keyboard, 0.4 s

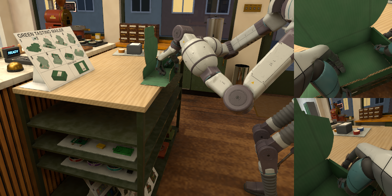R 130 350 1429, -66 74 -9, -21 -7 98, 7, tips 23 43 151, 30 75 152, 6 66 153. L 137 351 1249, 25 95 19, 94 -19 -27, 50, tips 21 -19 153, 30 -89 155, 7 -90 152. Base. Camera 1240, 0 39 92, 100 -1 0

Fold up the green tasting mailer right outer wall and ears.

R> r6 w2 k11 l2 x7 thumb 0 4 -1 index 0 -4 0 middle 0 -5 -2 L> x1
